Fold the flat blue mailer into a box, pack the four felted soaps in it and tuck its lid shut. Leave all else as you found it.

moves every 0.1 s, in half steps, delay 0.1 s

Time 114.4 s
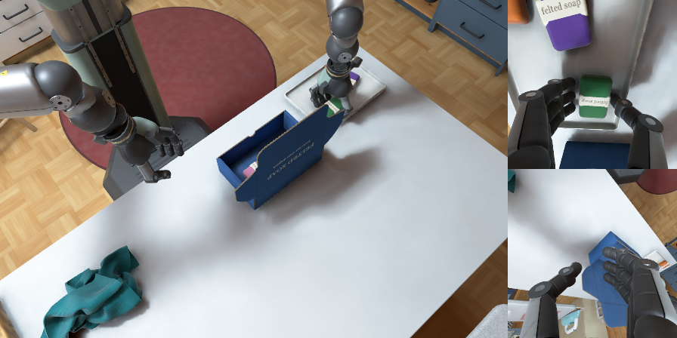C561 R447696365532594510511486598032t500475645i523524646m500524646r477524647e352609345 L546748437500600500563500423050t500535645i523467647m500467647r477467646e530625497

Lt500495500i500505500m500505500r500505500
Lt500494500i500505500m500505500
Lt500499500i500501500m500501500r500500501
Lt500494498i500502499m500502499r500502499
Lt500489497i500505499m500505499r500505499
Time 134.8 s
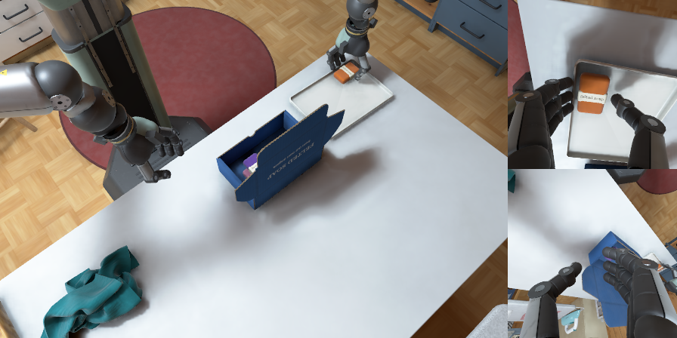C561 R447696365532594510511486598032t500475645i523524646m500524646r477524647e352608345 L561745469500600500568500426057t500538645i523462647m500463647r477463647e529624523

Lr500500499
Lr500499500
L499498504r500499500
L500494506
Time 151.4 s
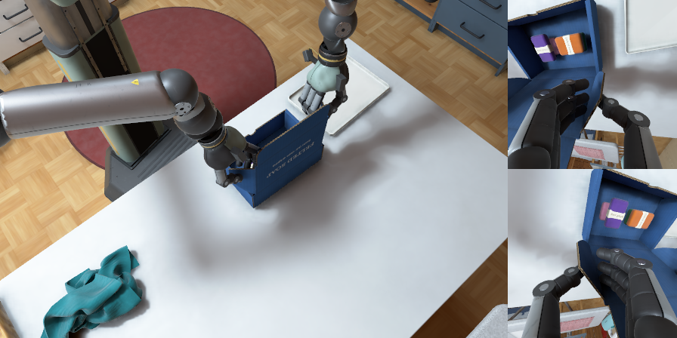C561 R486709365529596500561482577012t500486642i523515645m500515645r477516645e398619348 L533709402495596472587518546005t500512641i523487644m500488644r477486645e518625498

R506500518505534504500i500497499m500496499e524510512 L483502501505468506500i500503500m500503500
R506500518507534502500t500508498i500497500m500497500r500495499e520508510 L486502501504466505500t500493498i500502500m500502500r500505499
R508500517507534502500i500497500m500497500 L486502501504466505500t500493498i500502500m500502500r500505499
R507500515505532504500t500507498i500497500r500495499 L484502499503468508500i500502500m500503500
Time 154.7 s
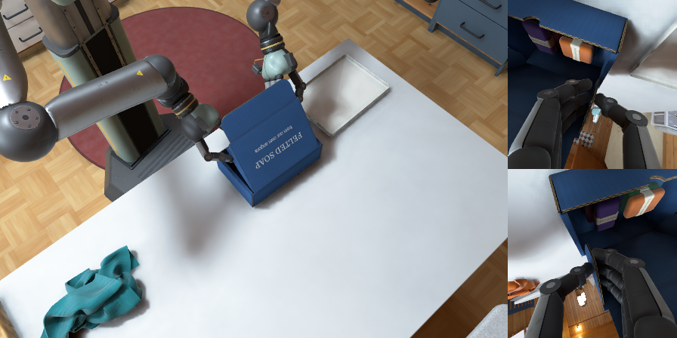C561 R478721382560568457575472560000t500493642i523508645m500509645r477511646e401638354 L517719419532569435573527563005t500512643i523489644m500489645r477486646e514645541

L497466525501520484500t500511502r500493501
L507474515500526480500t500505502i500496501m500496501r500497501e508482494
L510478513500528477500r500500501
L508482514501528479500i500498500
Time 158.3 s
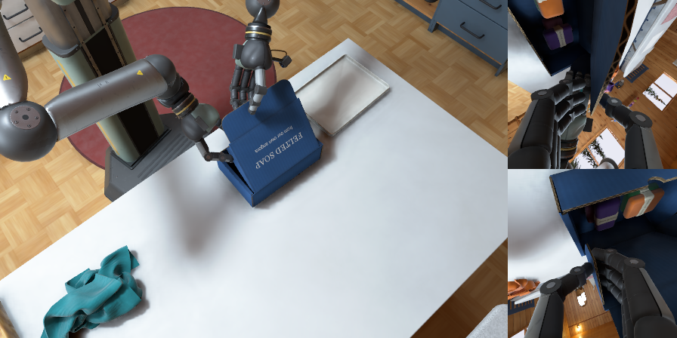C561 R478721382559568457575473560000t500493642i523507645m500509645r477511646e401638354 L491698402484559421547434441019t500518644i523481647m500481646r477483646e520630533

Lt500497500i500504500m500504500r500504500
Lt500498501i500503501m500503501r500503501
Ri500495498m500492496r500493498 Li500504500m500504500r500504500
Lt500496500i500505500m500504500r500505500
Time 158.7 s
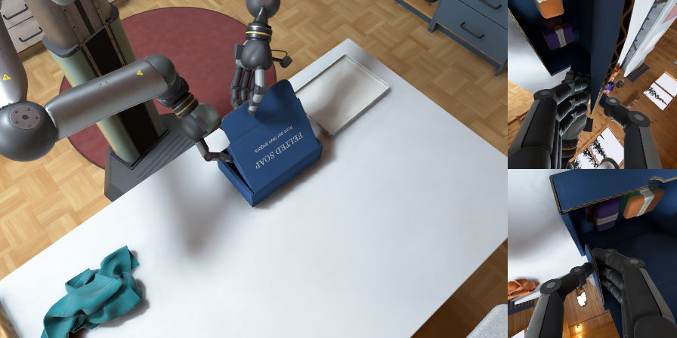C561 R478721382559568457575472560000t500493642i523507645m500509645r477511646e401638354 L491698401484559421547434441013t500516644i523484647m500485646r477486647e520630533

Lt500496500i500505500m500505500r500505500
Lt500496500i500505500r500505500
Lt500496500i500505500m500504500r500505500
Lt500498500i500505500m500505500r500505500
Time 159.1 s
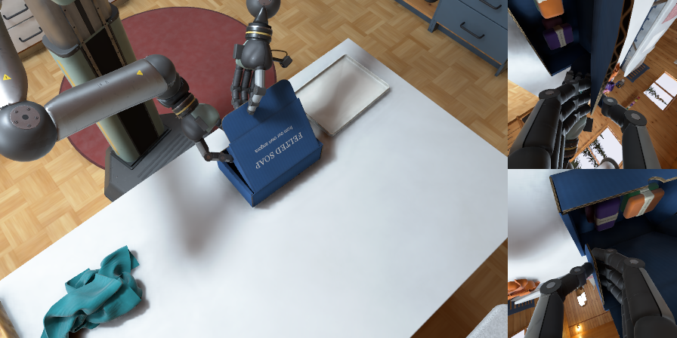C561 R478721382559568457575472560000t500493642i523508645m500509645r477511646e401638354 L491698401484559421547434441004t500512645i523490647m500490646r477492647e520630533

Lt500501500i500505500
Lm500505500r500500499
Lt500492497i500504498m500503499r500505498
Lt500480491i500508496m500507496r500509496
Lt500472484i500512493m500511493r500514493
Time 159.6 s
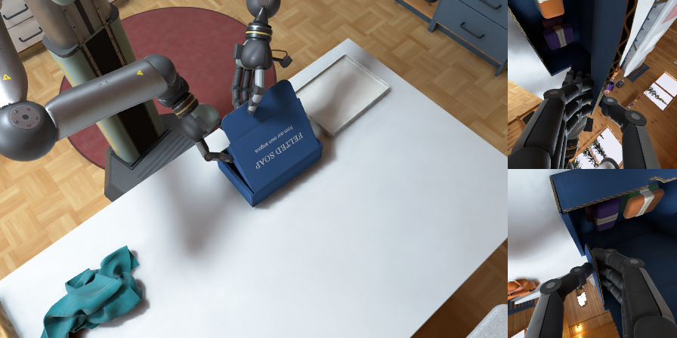C561 R478721382559568457575472560000t500493642i523508645m500509645r477511646e401638354 L491698401484559421547434441000t500512645i523494647m500494647r477495646e520630533

Li500513493m500512493r500514493
Li500514493m500513494r500515493
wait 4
L502500506
hold
hold
R498506504t500504499i500497499m500494497r500494498
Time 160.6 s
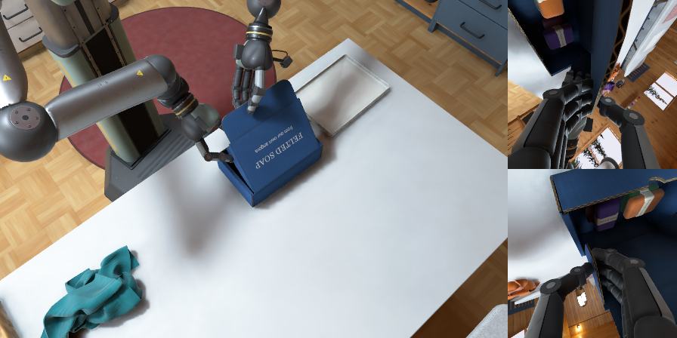C561 R478721382559568457575472560000t500493642i523507645m500509645r477511646e401638354 L491698401484559421547434441000t500509644i523494646m500494646r477495646e520630533

R498508504t500502499i500498499m500496498r500496498
R496510505t500501500i500499500m500498500r500499500
Rt500500499i500501500m500500501r500499500
R495506506t500499500m500501500r500500499 Lm500512494r500516492
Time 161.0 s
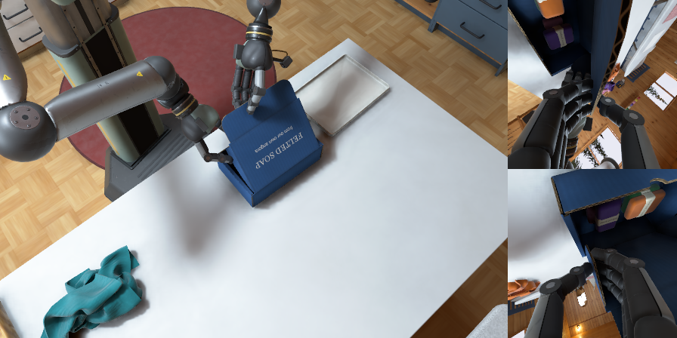C561 R478722382559568457575472560000t500493642i523507645m500510645r477512646e401638354 L491698401483559421547434441000t500509644i523494646m500494646r477495646e520630533

R493504508t500501500m500499500r500499500
R492502509t500501500m500500499r500499499
R490496513t500499500i500502500m500501500r500499500
R481482525t500495500i500506500m500506499r500502499 L499502506
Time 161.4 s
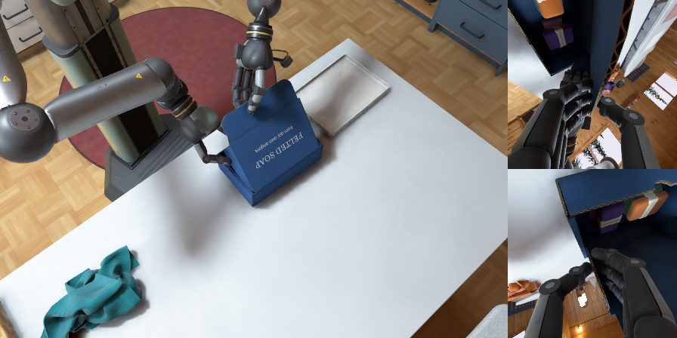C561 R477722382559568457575473560001t500492643i523508645m500510646r477515647e401638353 L491698401484559421547434441000t500509644i523494646m500494646r477495646e520630533

R472468539500500500500t500487501i500510501m500511500r500506499
R466460548t500487502i500510502m500510501r500507499
R469462541503498500500t500495502i500503501m500502501r500501499e460540503
R477476523506496501500t500496501i500504501m500502501r500502500e465452464
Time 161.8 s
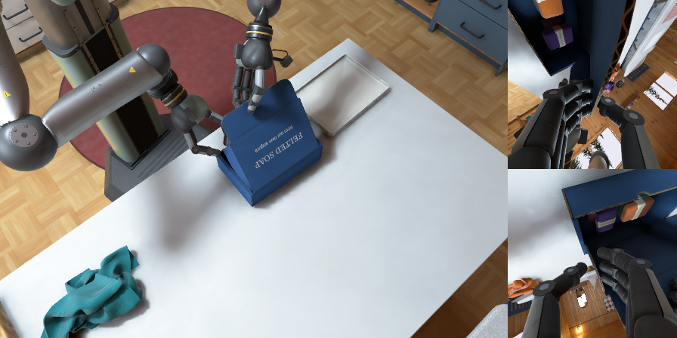C561 R471717387560569459575471560021t500481644i523517646m500520646r477521646e396649355 L491698401484559421547434441000t500509644i523494646m500494646r477495646e520630533

R482484503509496498500t500495500i500504500m500503500r500502500e468376439
R485486497512494499500t500495500i500505500e465360441
R483488491514492499500t500497500i500503500m500502500r500501500e445376451 L499504506496498498500
R473490478516490498500t500496500i500504500m500503500r500500499e403408456 L497508510490500493500
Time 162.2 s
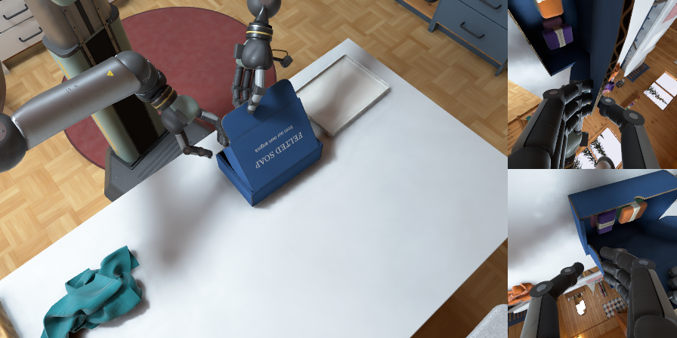C561 R467715386562571466572466561027t500477644i523521646m500522646r477524647e390638349 L491698401484559421547434441000t500509644i523494646m500494646r477495646e520630533

R464492469520488497500t500498500i500502500m500501500r500499500e365446465 L495514514483500488500
R467492470525486493500t500496500i500504500m500504500r500503500e356472479 L494516515479500483500
R475494474528482491500t500498500i500501500m500501500r500501500 L494518515474500479500
R489500476530480493500t500496500i500504500m500504500r500504500 L494520515473500481500
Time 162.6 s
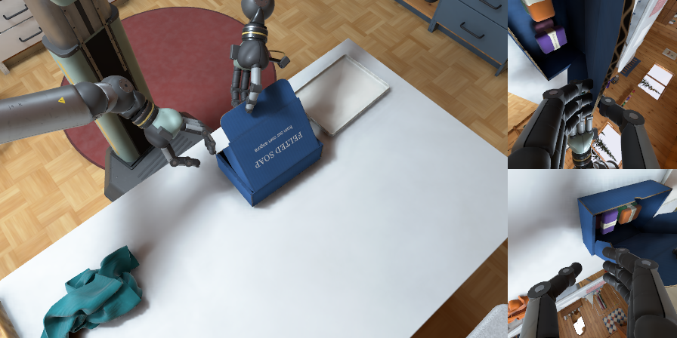C561 R460714379567573488564451560033t500474644i523525647m500525646r477525646e361624342 L489700403490548413537421452000t500509644i523494646m500494646r477496646e517637539

R506504478530482493500t500499500i500501500m500501500r500501500 L495522514473500481500
R521506471530482493500t500496500i500504500m500504500r500504500 L497522510471500479500
R533510460531482494500t500499500i500501500m500501500r500501500 L497522510473500478500
R541514448531482494500t500495500i500504500m500504500r500504500 L496520508471500479500e487550467
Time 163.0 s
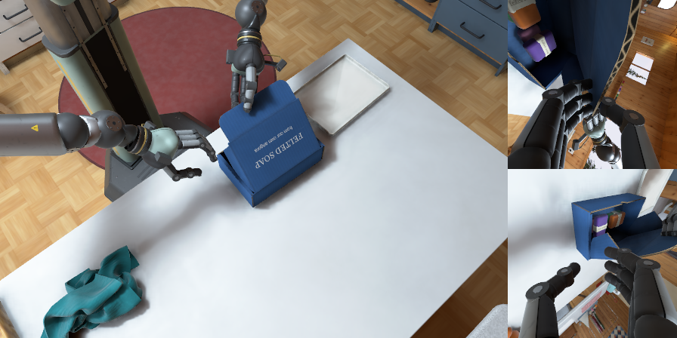C561 R464715372571569513553435555039t500471645i523528647m500528646r477527646e352623342 L489704405495531405525408468000t500510644i523492646m500495646r477497646e514646542

R546516445531482494500t500498500i500501500m500501500r500501500 L498520507471500479500
R549516445530482493500t500496500i500504500m500504500r500504500 L498520507471500479500i500516493m500511495r500512494
R549516445530482493500t500498500i500501500m500501500r500501500e574530501 L495520506471500479500
R549518452530482493500t500496500i500504500m500504500r500504500e590540507 L495518506472500476500
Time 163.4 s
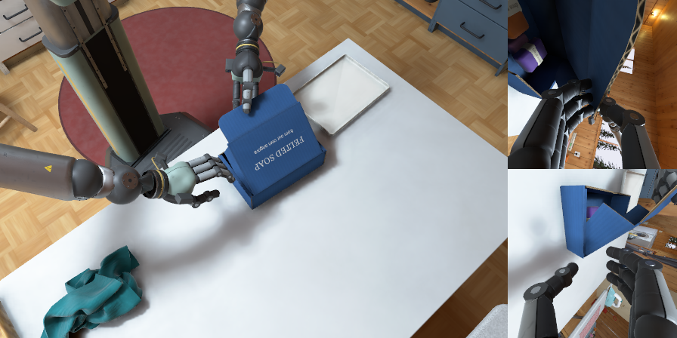C561 R473718361572561534543423546044t500469645i523530647m500530646r477530646e358625342 L488707406498515401513402485000t500510644i523491647m500495645r477498645e511653541

R551518461530482493500i500502500m500502500r500502500 L496518505472500476500i500518492
R561520484528482494500t500496500i500504500m500504500r500504500 L500518503471500479500
R577522509528484494500t500494500i500506500m500506500r500506500 L500516503473498481500
R585524536522488496500t500497500i500503500m500503500r500504500 L501516502474498479500
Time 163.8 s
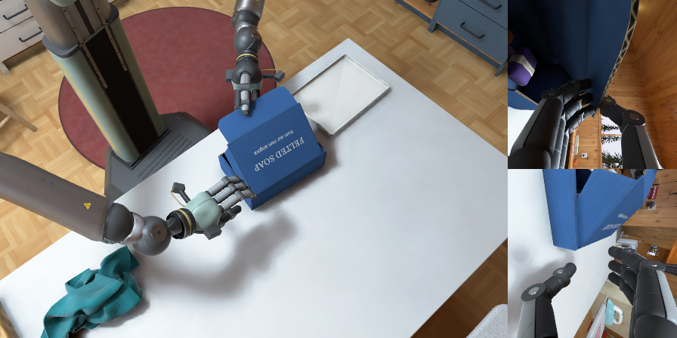C561 R489723354567545558532411532052t500465644i523534647m500534646r477534646e381638346 L488710406499493400496400507000t500510644i523491647m500495645r477498645e504665536

R582524561t500495500i500505500m500505500r500506500 L501518502473500478500i500519491r500510495
R572518568498500497500t500494500i500506500m500506500r500506500 L500516500473500478500
R561516567492498493500i500505500m500505500 L500516500471500479500
R538512564488494491500t500498500i500502500m500502500r500501500 L500516497473500478500
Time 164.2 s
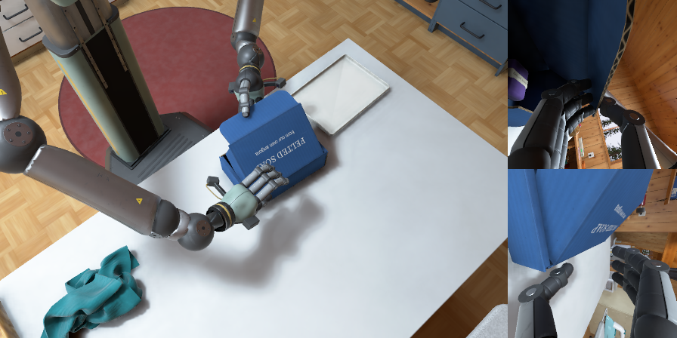C561 R503727365566542562530409530061t500460645i523539647m500539646r477539646e393645352 L489713406497476403483404524000t500510644i523491647m500495645r477498645e499673531

R517508565485492487500t500496500i500503500m500503500r500503500 L504514495473498478500
R501504554486492488500 L502514496479498483500t500486493i500510496m500505498r500505498
R494504535494496495500t500497501 L499514498494498495500t500500501i500498501m500499500r500501500
Rt500497501 L502512499502496503500t500501500r500502499
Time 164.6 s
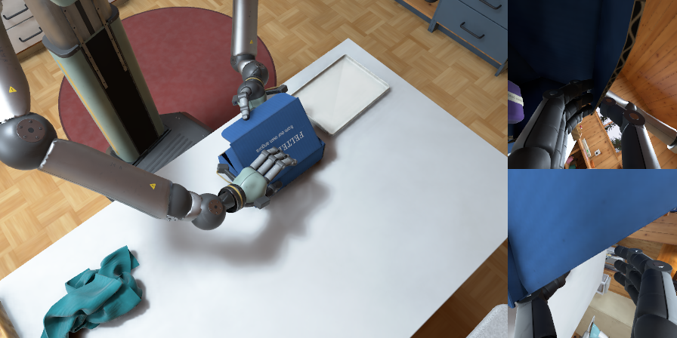C561 R507728375567543561520411540067t500457644i523542647m500542646r477542646e397646355 L489715405494461408470413539000t500511644i523495646m500495645r477495646e488684522

R497504515 L503512498505496506500i500495501r500502498
L503512498506496508500i500497501
L502510499511496512500i500498500m500499500r500501499
L500510500517494515500t500498498i500496500m500496500r500498500
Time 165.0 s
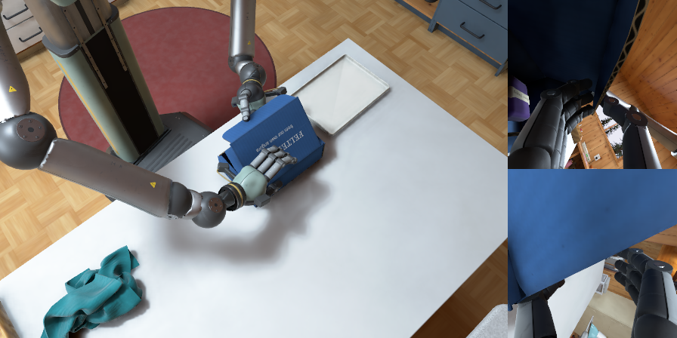C561 R508728375567543561520411541070t500455645i523542647m500542646r477543646e398646355 L489718404499465406474409534004t500516646i523490647m500494645r477496645e488684523

L500510500523494520500t500502498i500493500m500492501r500490500
L498510501525494523500t500498498i500496500m500495501r500493500e530472503
L498510504527492522500t500501498i500495500m500493501r500489501
L498512504527492522500t500498498i500498500r500494501
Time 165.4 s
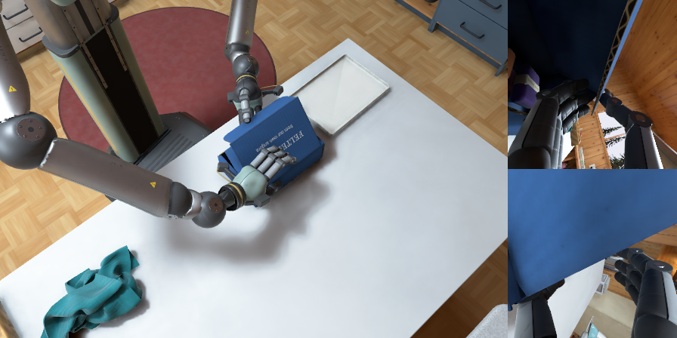C561 R508728375567543561520411541070t500455645i523542647m500542646r477543646e398646355 L489719404507479402486403520013t500520645i523485647m500488646r477489645e492680527

L496512505528492524500t500502498i500495500m500493500r500492501
L495508506528492524500t500503498i500494499m500492500r500493500
L495506506529492521500t500503499i500495500m500494500r500494500
L495504506530492520500
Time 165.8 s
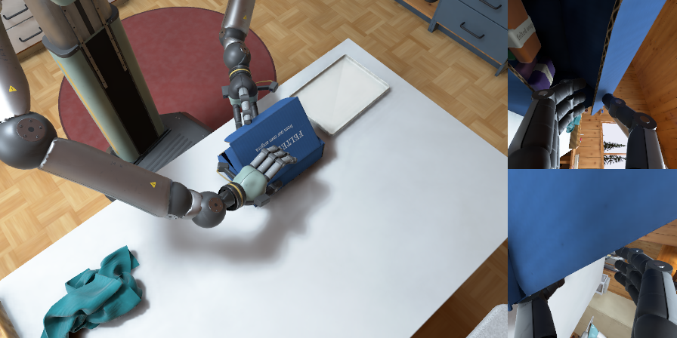C561 R508728375567543561520411541070t500455645i523542647m500542646r477543646e398646355 L489721404515500401501400500027t500525644i523481646m500481646r477481646e497674533

Rt500500499 L495504506530492520500
Rt500501500 L495502506530492520500i500499500
L496502505531492521500t500497500
L496504505530492520500t500496500
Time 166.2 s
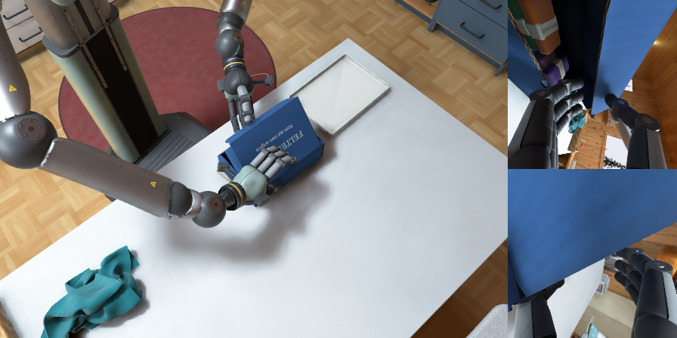C561 R508728375567543561520411541070t500455645i523542647m500542646r477543646e398646355 L488721405520523405516403480032t500529644i523478647m500479646r477478646e502668536

L496504505530492520500t500495500e527472469
L498502507525494516500t500494500
Lt500493500
Lt500493500
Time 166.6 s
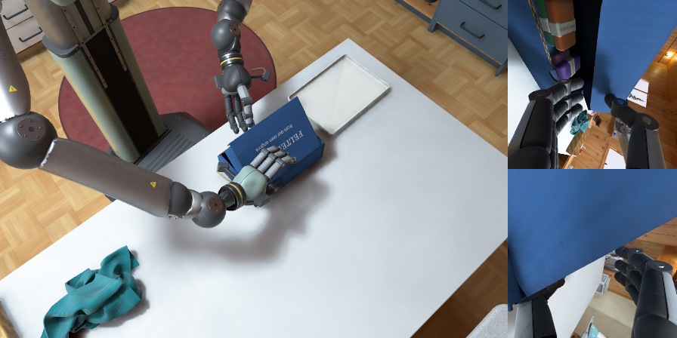C561 R508728375567543561520411540069t500455645i523542647m500542646r477543646e398646355 L487721405521542411529411465031t500527645i523478647m500478646r477478646e506662537

hold
L499506506503500500500
hold
hold
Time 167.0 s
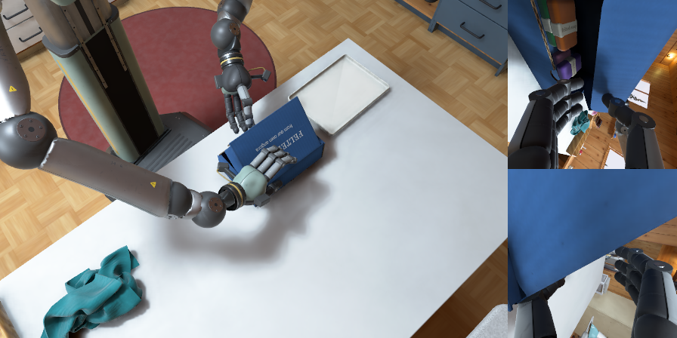C561 R508728375567543561520411541069t500455645i523542647m500542646r477543646e398646355 L487721406521542412529411464028t500524645i523478647m500478646r477478646e506662537

R495502514496494495500 L498508507515496506500
R495502516489488488500 L496514508525492513500
R495502516486488485500 L493514508529490515500t500499500
R494504515487488487500 L494516509529490515500
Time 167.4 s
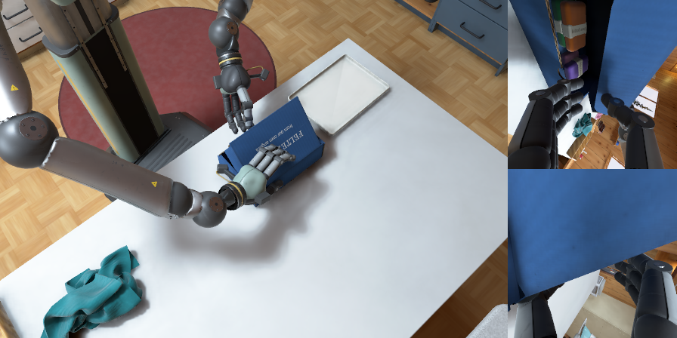C561 R507729377566542562510413548069t500455645i523542647m500542646r477543646e398646355 L487723406521555420537419454026t500522645i523478647m500478646r477478646e508660534

R493502513487488487500 L494516509528490514500t500501500
R492502513485488487500 L496518511527492512500t500502500
R490504513485488487500 L498522511520494510500
R488504511485490487500 L498526511515496506500t500504501
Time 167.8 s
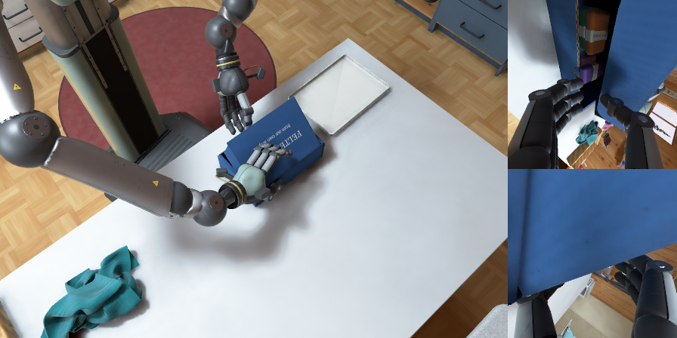C561 R507729378565542563499417556069t500455645i523543647m500542646r477543646e399645355 L486726407520569431547431444025t500521644i523478647m500478646r477478646e509659530

R487506512485490487500 L497526512512498506500t500505501
R487506510485490487500 L497524512511498504500t500506501
R487506510485490487500 L497518510507500502500t500506501
R487508510485490487500 L499514508t500506501
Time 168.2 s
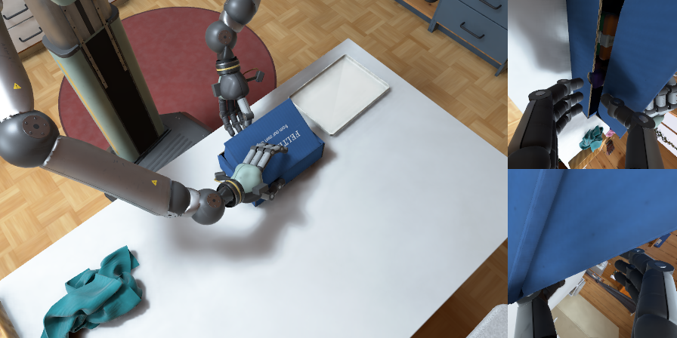C561 R506730379565542563485425565069t500455645i523545647m500542646r477543646e399645355 L485732409518576437551438440026t500522644i523478647m500478646r477478646e509660527

R487510510485490487500 L499510508t500506502
R484510509485490487500i500497500 L497508510t500507502
R483510508485488487500i500496500 L496506511t500507502
R483512508484488489500e518520517 L496504511t500507502
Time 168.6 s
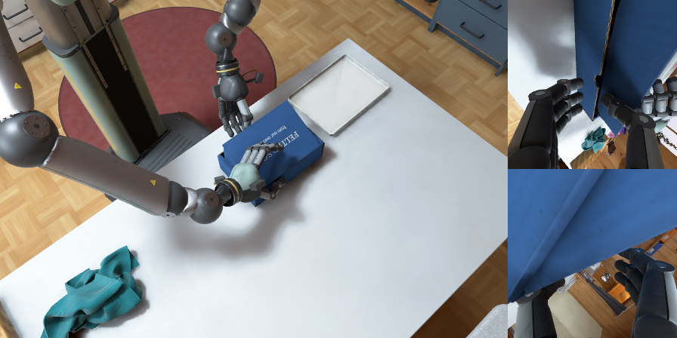C561 R504730380565541564473434570069t500455645i523546647m500542646r477543646e399645355 L484734410517576437551439440027t500523645i523478647m500478646r477478646e508661528

R486512508483490488500i500495500e518520517 L492502513t500508501
R488512507485490487500i500494500 L491496517
R488512507486490488500 L487490522t500508501
R486512505484492489500i500493499 L485488527
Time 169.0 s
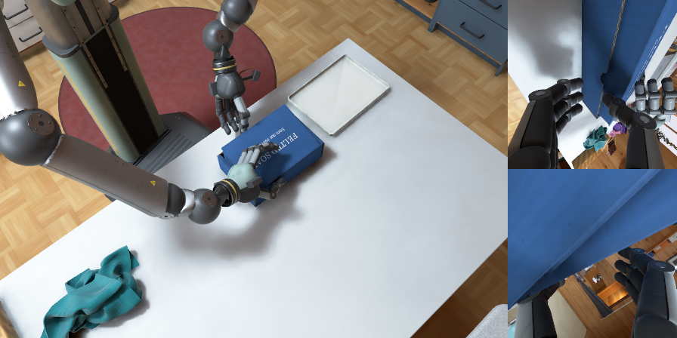C561 R503732380565541564464442573069t500455645i523546647m500542646r477543646e400644355 L482733412518576437551438440030t500526645i523478647m500478646r477478646e508661529

R488508504486492488500 L487494522t500502501
R488508504487492490500i500493499 Lt500496500
R491508504488492491500i500494500 Lt500493499
R492506503490494493500 Lt500494499
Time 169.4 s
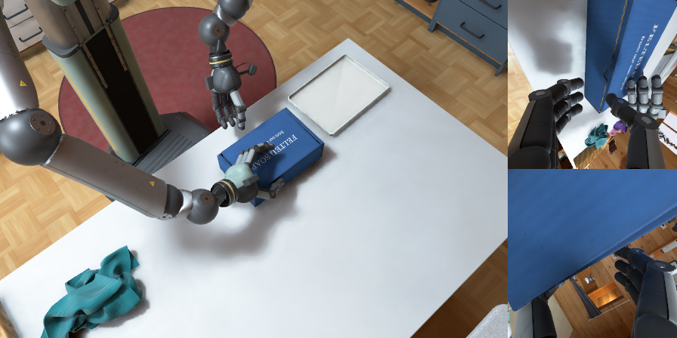C561 R502733381565541564455453576070t500455645i523543646m500542646r477543646e401644355 L480732415518576437550438440031t500528646i523478647m500478646r477478646e508660531

R492506503494496495500
R492504503496498498500
hold
R494504502
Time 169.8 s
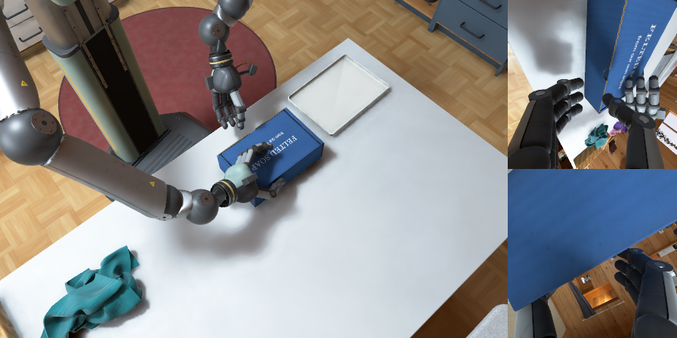C561 R502733381565542564453456576070t500455645i523542646m500542646r477543646e401644355 L480732415518576437550438439028t500524645i523478647m500478646r477478646e508660531

Rt500501499i500496500
hold
Rt500502499
Rt500502500
hold
Ri500496500 L500504503
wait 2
L498504504
hold
R494498499i500497500 L505486514
R498490494 L518454534
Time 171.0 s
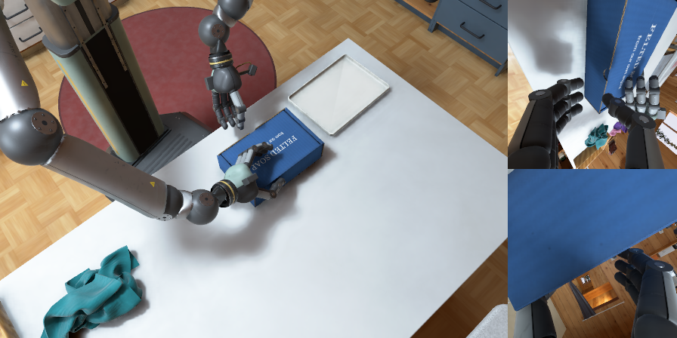C561 R502733381565542564453456576069t500455645i523543647m500542646r477543646e401644355 L480732415518576438550439439028t500524645i523478647m500478646r477478646e509660532

R498474491 L531438547500498503500t500501500i500498500m500498500r500498500
R496460491i500499500 L539446548500496507500e520458513
R481448485t500499500i500502500e471488482 L544458544502494509500t500503500i500496500m500496500r500496500e519458505
R462436473e448478472 L549462541500492510500t500503500
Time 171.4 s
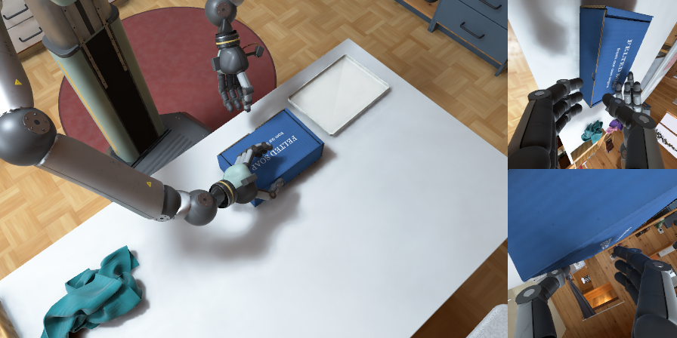C561 R501729378565542564453456577068t500456645i523540647m500542646r477543646e399640353 L486720422517577438553440440030t500525645i523477647m500477646r477477646e511652540

R451430465501502502500i500503500 L546466538501492512500t500503500i500497500m500497500
R448436464506504505500 L548468536503490513500t500504500i500497500m500496500r500497500
R446446468513508513500t500497500i500504500m500503500r500503500 L553470537503490513500m500497500
R445452474516510518500t500496500i500504500m500504500r500504500 L555474536501492512500t500505500i500496500m500495500r500495500
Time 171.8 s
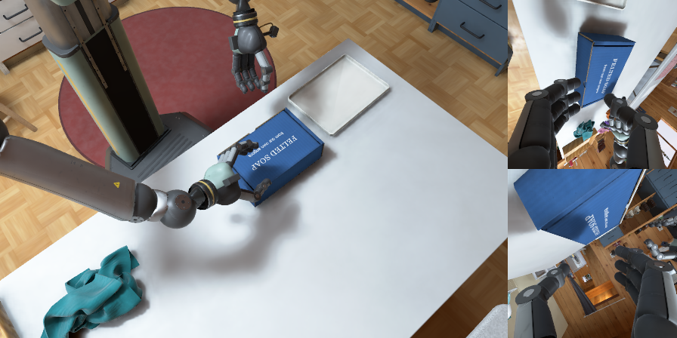C561 R492715371565542563455454577069t500456645i523543647m500542646r477543646e385629345 L496712430514579440562445443036t500528645i523473647m500474647r477474646e513642549

R445454477520512520500t500497500i500503500m500503500r500503500 L557476535501492512500t500503500i500498500m500498500r500497500
R441460479520512520500t500496500i500504500m500504500r500504500 L557478532500490513500t500505500i500495500m500495500r500495500
R440464480520512520500t500498500i500502500r500502500 L560482530500490513500t500502500i500498500m500498500r500498500
R439470483520512520500t500495500i500505500m500505500r500505500e450504498 L563486527501492512500t500505500i500495500m500495500r500495500
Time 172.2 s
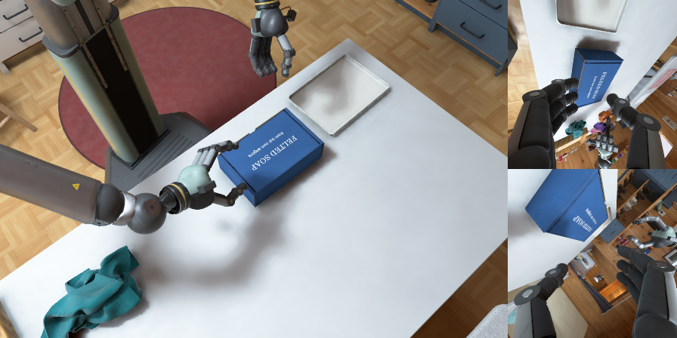C561 R479705365565543563470438573076t500452645i523546647m500546646r477546646e371622342 L508706437511580441570452448044t500532645i523470647m500470647r477470646e512635558

R440476488520514520500t500498500i500502500m500502500r500502500e452514499 L567490525501492512500t500502500i500498500m500498500r500498500
R438484492520514520500t500495500i500505500m500505500r500505500 L569496521502492513500t500506500i500495500m500495500r500495500
R451490495517510515500t500496500 L555498516500492510500t500505500i500495500m500495500r500495500
R477496500 L526500511m500496500r500496500
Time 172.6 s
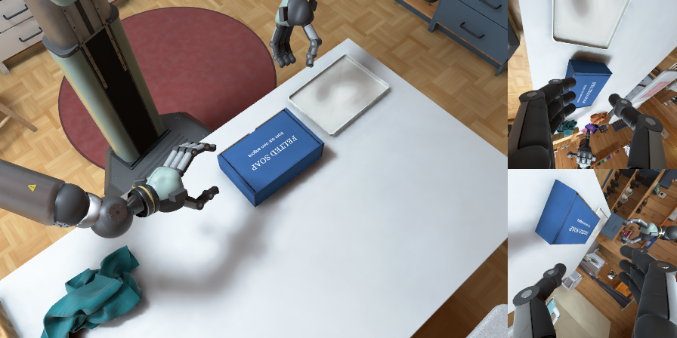C561 R465699361565542563489423563084t500449645i523551647m500551647r477551646e353619342 L524703441507582443579461452053t500536645i523466647m500465647r477465646e511631561

R495498504501500502500 L505504506
R501500504
Rt500499500
hold
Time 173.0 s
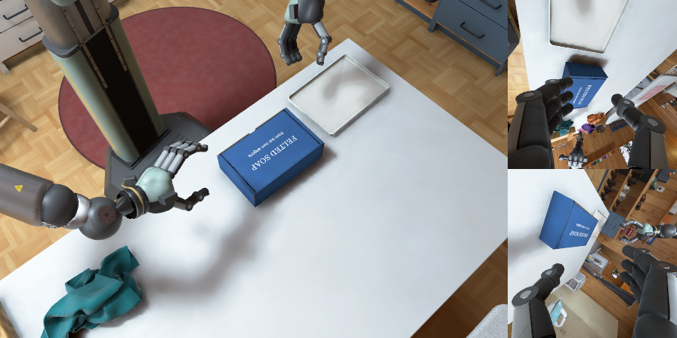C561 R463699361565542563491422562089t500446645i523552647m500553647r477552646e353619342 L526703442507582443579461453059t500539645i523462647m500462647r477462646e511631561

R498500504500500500500
R498498504
hold
R501498504
hold
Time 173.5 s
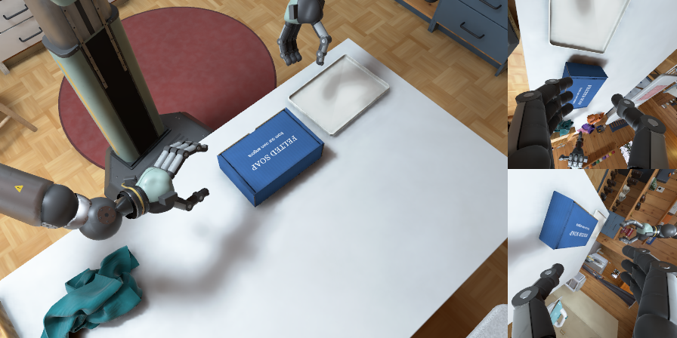C561 R463699361565542563491422561089t500446645i523552647m500553647r477552646e353619342 L526703442507582443579461453059t500539645i523462647m500462647r477462646e511631561

hold
hold
hold
hold
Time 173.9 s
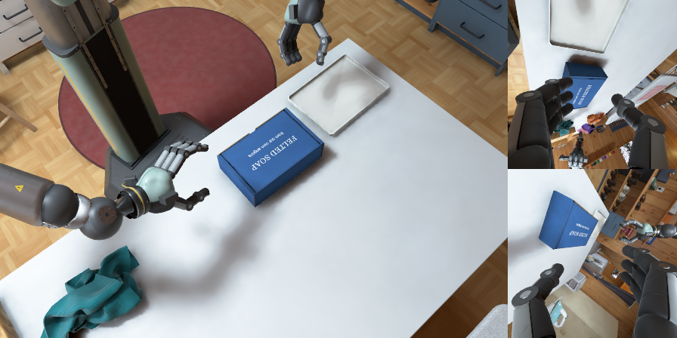C561 R463699361565542563491422561089t500446645i523552647m500553647r477552646e353619342 L526703442507582443579461453059t500539645i523462647m500462647r477462646e511631561

hold
hold
hold
hold
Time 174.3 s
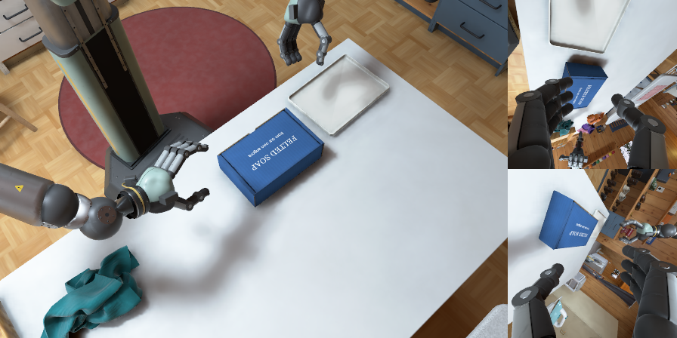C561 R463699361565542563491422561089t500446645i523552647m500553647r477552646e353619342 L526703442507582443579461453059t500539645i523462647m500462647r477462646e511631561

done
